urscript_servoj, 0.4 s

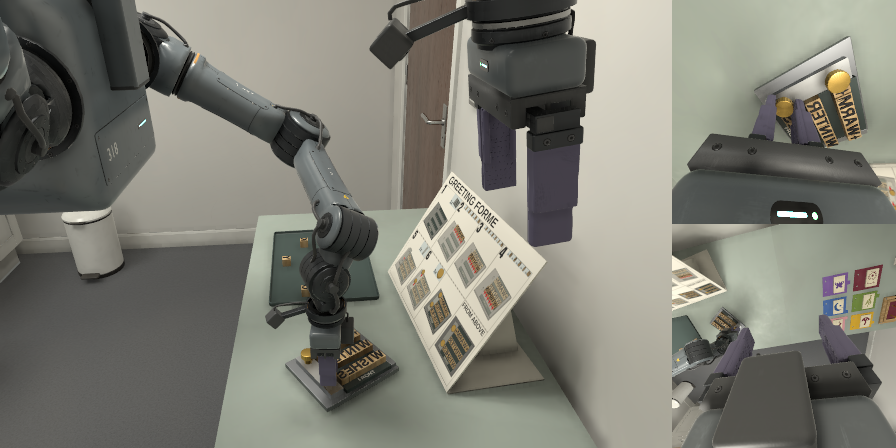R joints -26 141 33 97 -70 37 134, 512 -358 532, 15 -1 -99, -1 -100 1, 94. L joints 58 6 -95 82 -77 -31 157, 360 -27 51, 0 0 -100, 13 99 0, 24. Torso joints 700. Base. Camera 348 -714 697, 4 89 -45, 100 -6 -2
servoj([-0.4560, 2.4663, 0.5729, 1.7010, -1.2211, 0.6492, 2.3468]) # right
rq_move(0) # right
servoj([1.0103, 0.1015, -1.6564, 1.4295, -1.3399, -0.5340, 2.7354]) # left
rq_move(189) # left
set_torso([0.700])
set_base([0.000, 0.000, 0.0000])

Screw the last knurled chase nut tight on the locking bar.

servoj([-0.4543, 2.4670, 0.5720, 1.6998, -1.2229, 0.6507, 2.3446]) # right
servoj([1.1197, 0.0765, -1.8097, 1.4559, -1.2444, -0.4191, 2.2796]) # left
rq_move(255) # left
